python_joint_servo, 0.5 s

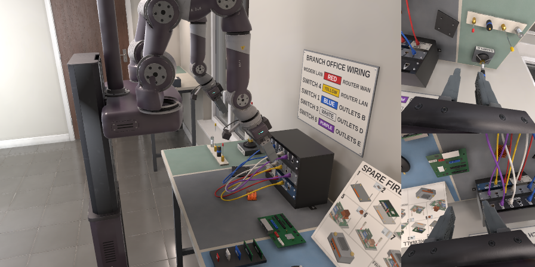R joints 13 11 56 111 -14 -27 1, 395 -242 277, 48 0 -88, 0 100 0, 56. L joints 12 17 48 117 -12 -31 -1, 400 238 279, 50 0 -87, 1 100 0, 32. Torso joints 984. Base. Camera -53 -1114 735, 23 90 -38, 97 -26 -2
right.servo_j([0.234, 0.191, 0.981, 1.942, -0.248, -0.479, 0.015])
right.gripper.move(0.056)
left.servo_j([0.214, 0.298, 0.832, 2.038, -0.207, -0.548, -0.015])
left.gripper.move(0.032)
torso.move(0.984)
base.move(0.000, 0.000, 0.000)

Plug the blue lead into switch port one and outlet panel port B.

finish()
